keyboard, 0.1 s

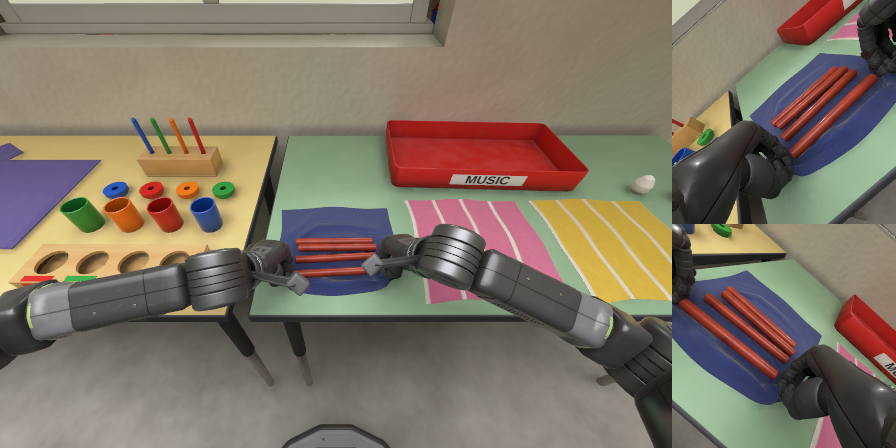R 107 495 309, -7 100 -3, -18 2 98, 0, tips 13 50 120, 18 61 126, 4 55 124, -12 53 121, -28 55 110. L -109 498 302, 7 100 6, -17 7 -98, 0, tips 16 -43 122, 20 -57 125, 4 -55 124, -12 -53 121, -28 -55 109. Base. Head 0 40. Camera 511, 0 74 68, 100 0 0

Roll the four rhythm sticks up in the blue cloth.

L> little 0 2 0
